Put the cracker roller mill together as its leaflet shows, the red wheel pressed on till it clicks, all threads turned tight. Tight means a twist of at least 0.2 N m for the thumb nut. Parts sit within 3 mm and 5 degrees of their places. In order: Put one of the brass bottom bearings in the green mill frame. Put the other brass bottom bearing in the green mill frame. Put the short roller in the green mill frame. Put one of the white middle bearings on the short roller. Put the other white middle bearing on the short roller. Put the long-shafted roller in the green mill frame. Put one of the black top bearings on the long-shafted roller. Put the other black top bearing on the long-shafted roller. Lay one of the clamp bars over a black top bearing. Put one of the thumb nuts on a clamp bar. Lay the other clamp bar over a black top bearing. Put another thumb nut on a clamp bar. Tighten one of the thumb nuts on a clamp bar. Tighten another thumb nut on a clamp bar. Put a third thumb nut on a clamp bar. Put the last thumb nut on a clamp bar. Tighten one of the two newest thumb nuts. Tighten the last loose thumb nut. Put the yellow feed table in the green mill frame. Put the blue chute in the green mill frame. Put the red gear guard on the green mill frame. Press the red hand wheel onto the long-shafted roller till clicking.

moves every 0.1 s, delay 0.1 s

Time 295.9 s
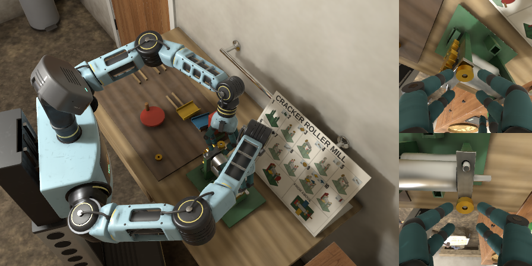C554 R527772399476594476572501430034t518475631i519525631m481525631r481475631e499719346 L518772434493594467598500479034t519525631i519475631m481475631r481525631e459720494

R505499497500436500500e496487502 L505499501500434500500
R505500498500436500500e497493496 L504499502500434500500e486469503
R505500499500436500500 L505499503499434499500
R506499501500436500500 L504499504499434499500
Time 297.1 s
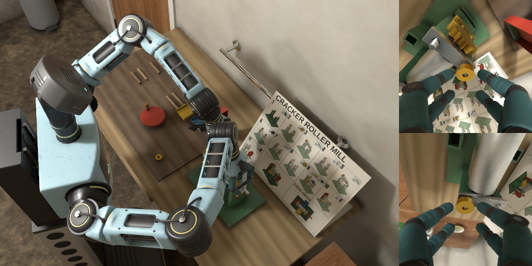C554 R532772399526594478564500577034t518475631i519525631m481525631r481475631e496714338 L523772438534594498508500600034t519525631i519475631m481475631r481525631e450698489

hold
Rt500501500i500498500m500499500r500501500 L499500500t500499500i500501500m500501500
Rt500511500i500494500m500495500r500510500 Lt500489500i500510500m500505500r500490500
hold
Rt500505500i500494500m500495500r500505500 Lt500495500i500505500m500505500r500496500
Rt500499500i500494500m500495500r500504500 Lt500501500i500500499m500505500r500496500
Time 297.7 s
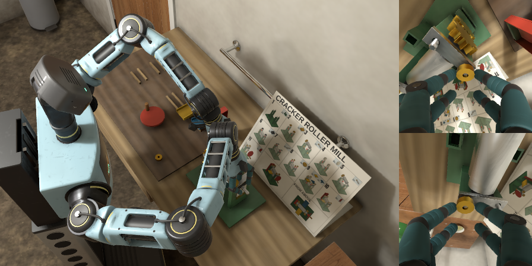C554 R532772399526594478564501577024t518481632i519521631m481521631r481481631e496714338 L523773438534594498508500600022t519518631i519481631m481479631r481518631e451698489

Ri500499499m500495500 Li500500499m500505500
Rt500505498i500495498m500497499r500504499 Lt500495498i500506498m500503499r500497499
Rt500511497i500490497m500492497r500509497 Lt500490497i500513497m500508497r500492497
Rt500514495i500484494m500487494r500514494 Lt500487496i500518494m500513494r500487494
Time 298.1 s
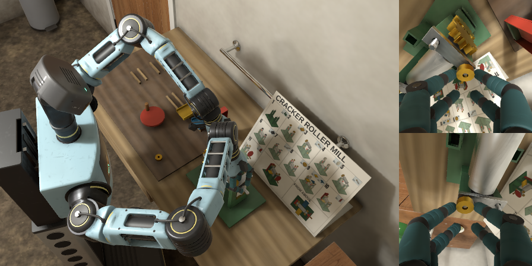C554 R532772399526594478564501577023t518480631i519519631m481516631r481485631e496714338 L523773438534594498508500600022t519519631i519480631m481484631r481515631e451698489

R498499500500509500500i500483494m500488495 L498499499500508500500i500518494m500512495r500488495
R497499499500523500500 L498499498500522500500t500488496
R496499499500540500500m500496498e503498519 L497499496500538500500m500504498
R494500498500554500500e504499523 L496499496500552500500
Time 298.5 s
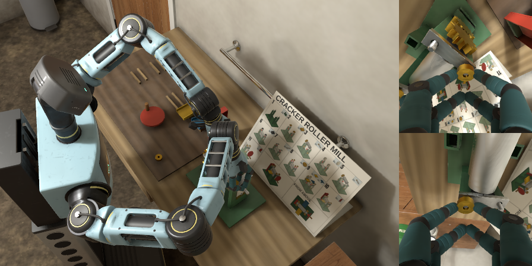C554 R532772399523594475572501569020t518482631i519518631m481507627r481495627e496714339 L523773437534594494518499598019t519518631i519482631m481493627r481506627e451699491

R493499499500563499500t500512496 L495500495500560500500i500517493
R492499500499567499500 L495500496500564500500
R492499501500568500500 L494500497499565500500
R492499502500568500500 L493500498499565500500
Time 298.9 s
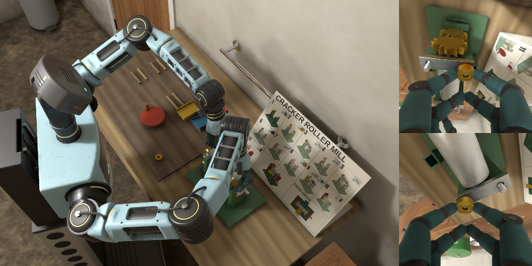C554 R529772398501594466600500504020t518481631i519518631m481508627r481495627e497715346 L521773435522594475577499563019t519518631i519482631m481493627r481506627e452709499

R493500504500568500500e501504502 L493499499499565500500
R494500505500569500500 L492499500500565499500
R496499506500569500500 L493500502500565499500
R497499507500569500500 L493500503500565499500
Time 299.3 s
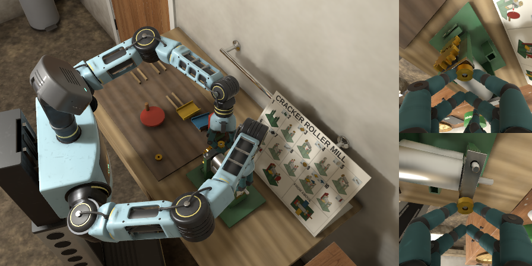C554 R526772399475594477569501428020t518482631i519518631m481508627r481495627e498716347 L518773434496594466599500487019t519517631i519481631m481493627r481506627e458719496

R498499507500568500500 L494500504500564500500
R500499507500568500500e494498473 L495500505500564500500
R502499507500568500500e490495469 L496500506500565500500
R503499506501569500500e489494468 L497499507500565499500
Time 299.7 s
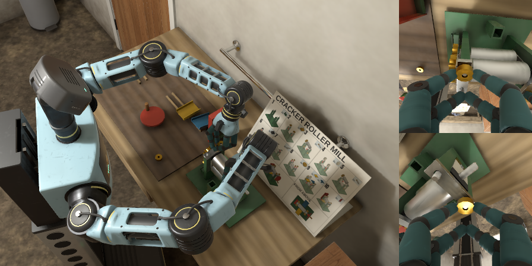C554 R525772402467594503491500400020t518482631i519518631m481508627r481495627e497717339 L516773435472594479559500420019t519517631i519481631m481493627r481506627e464724484

R504499505501569500500e487493468 L499500507501565499500
R505499504501569500500e485491470 L500500507501565499500
R506499503501568500500e484488475 L502500507501565499500
R506499502501568500500e484484481 L503499506500565499500
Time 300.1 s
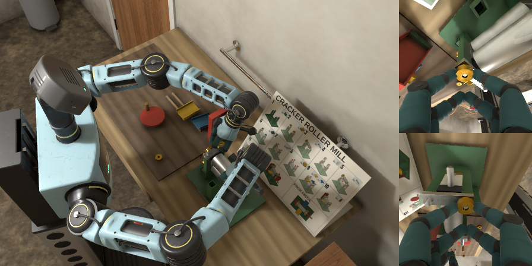C554 R527772405481594527419500442020t518482631i519518631m481508627r481495627e493714328 L515773438466594505482499402019t519517631i519481631m481493627r481506627e466724472

R506499500501568500500 L504499505500565499500
R506499498501568500500 L505499504500565499500
R506499497500568500500e493485501 L506499503500565499500e496486513
R505499496500568500500e498489507 L507499501500566499500
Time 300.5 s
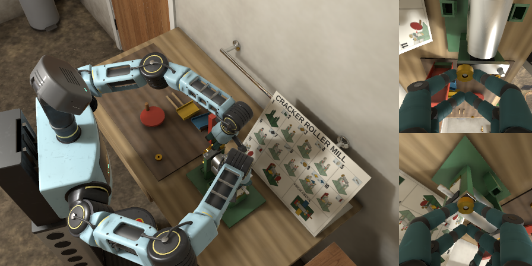C554 R530773405508594533403501523020t518483631i519519631m481508627r481495627e487708322 L516773441480594528417499445019t519517631i519481631m481493627r481506627e465721471

R504499496501562500500 L507499500500566499500
R502499496501553499500 L506499498500565499500
R501499497500536500500 L505499497500559499500
R500499498500519500500 L504499497500550499500
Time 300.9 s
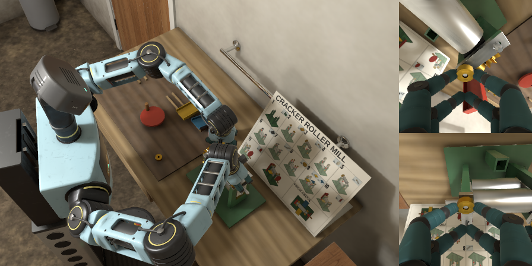C554 R533773404529594518447500585020t518483631i519519631m481508627r481495627e486703326 L519773442507594533403499523019t519517631i519482631m481493627r481506627e463717479

L502499497500535499500
L501499498500519499500
Ri499483493
L499499499
